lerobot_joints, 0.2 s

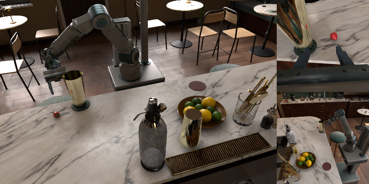R joints 43 32 -47 110 -96 -89 -134, 340 -434 72, 88 12 -47, 14 -99 0, 67. Torso joints 569. Camera 1311 -279 706, -77 21 -60, 28 96 -4
{"j1.pos": 42.9, "j2.pos": 31.7, "j3.pos": -47.2, "j4.pos": 109.6, "j5.pos": -95.9, "j6.pos": -88.6, "j7.pos": -133.8, "grip.pos": 61, "t1.pos": 568.9}

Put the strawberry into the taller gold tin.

{"j1.pos": 37.6, "j2.pos": 33.6, "j3.pos": -49.4, "j4.pos": 100.2, "j5.pos": -102.3, "j6.pos": -82.5, "j7.pos": -123.2, "grip.pos": 58, "t1.pos": 568.8}
